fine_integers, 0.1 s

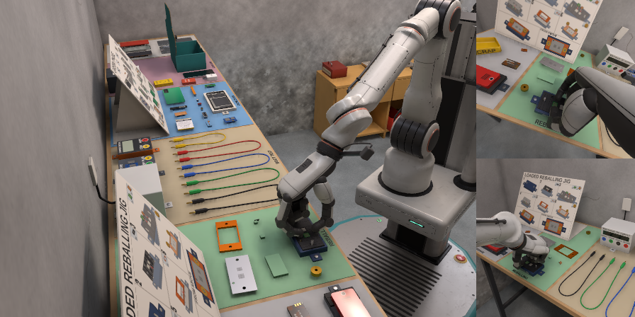R 606 6 21, 12 26 -96, 84 -54 -4, 9, tips 24 46 155, 25 88 157, 9 64 92, -14 61 82, -31 59 74. Base. Camera 1254 452 721, -59 -61 -53, -70 71 -4
60616,582,2093,-25948,-13998,-3402,871,2404,4571,15457,2508,8760,15690,904,6384,9168,-1433,6062,8166,-3141,5907,7380,0,0,0

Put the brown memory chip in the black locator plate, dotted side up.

59681,1086,2409,-25777,-14243,-2607,802,2414,4580,15457,2506,8787,15717,904,6174,10027,-1431,5902,8776,-3095,5746,7896,-7,-8,0
